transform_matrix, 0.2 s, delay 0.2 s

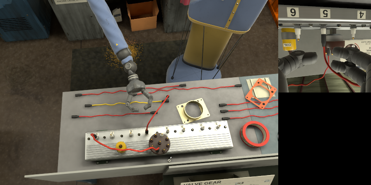R 801 -256 151, 80 56 -21, -55 83 9, 26, tips 0 -25 159, 15 24 160, -15 24 160. Base. Camera 1197 -88 1350, -38 -17 -91, -34 94 -3
matrix: -0.220 -0.554 0.803 0.801 -0.047 0.828 0.559 -0.256 -0.974 0.085 -0.209 0.151; gripper: 0.026; thumb: 0.000 -0.025 0.159; index: 0.015 0.024 0.160; middle: -0.015 0.024 0.160
base: 0.000 0.000 0.000

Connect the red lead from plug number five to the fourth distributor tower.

matrix: -0.492 -0.547 0.677 0.753 -0.298 0.837 0.460 -0.275 -0.818 0.025 -0.574 0.162; gripper: 0.027; middle: -0.015 0.023 0.160
